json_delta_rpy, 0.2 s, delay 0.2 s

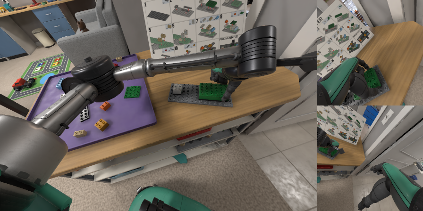R 388 -303 279, 0 0 -100, 100 -1 0, 96, tips 15 -12 123, 21 106 124, 4 106 125, -13 107 122, -28 104 102. L 564 -46 32, 1 -1 -100, -99 -13 -1, 38, tips 14 -11 124, 14 -82 125, 6 -45 63, -10 -43 56, -22 -42 51. Base. Camera 231 32 348, 53 30 -79, 34 -93 -13

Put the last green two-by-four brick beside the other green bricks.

{"left": {"position": {"x": 0.1, "y": 0.1, "z": 4.4}, "grip": 0.27, "thumb": {"thumb_x": -2.0, "thumb_y": 31.0, "thumb_z": 6.5}, "index": {"index_x": -4.1, "index_y": -30.7, "index_z": 7.4}}}
